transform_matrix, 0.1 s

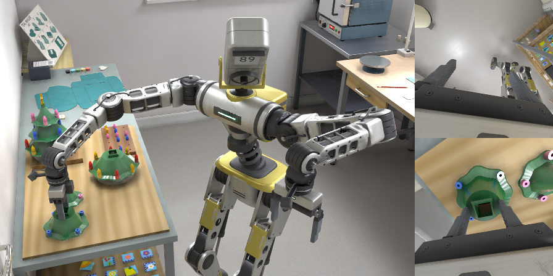R 584 -315 883, 0 0 -100, -68 -73 0, 60. L 359 435 1105, 0 0 -100, 0 -100 0, 110. Base. Camera 1221 917 1942, -64 -58 -51, -67 74 0
right matrix: 0.730 -0.684 -0.001 0.584 -0.684 -0.730 -0.002 -0.315 0.001 0.002 -1.000 0.883; gripper: 0.060
left matrix: 1.000 0.001 0.000 0.359 0.001 -1.000 0.000 0.435 0.000 0.000 -1.000 1.105; gripper: 0.110
base: 0.000 0.000 0.000

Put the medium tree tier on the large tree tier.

right gripper: 0.020
